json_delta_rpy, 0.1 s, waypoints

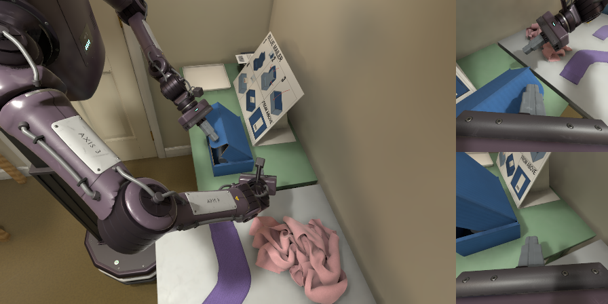R 560 -141 109, 33 75 -57, 94 -30 15, 0. L 415 -25 176, 58 -58 -57, -71 -70 0, 0. Base. Camera 350 -600 855, 12 59 -80, 99 -14 5

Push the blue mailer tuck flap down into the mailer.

{"right": {"position": {"x": 14.4, "y": 39.9, "z": -6.3}, "rotation": {"roll": -5.6, "pitch": 5.0, "yaw": 10.7}}, "left": {"position": {"x": 0.1, "y": 0.1, "z": -0.3}, "rotation": {"roll": -0.1, "pitch": 0.0, "yaw": 0.0}}, "base": {"forward": -0.1, "left": -0.1, "turn_left": 0.0}}
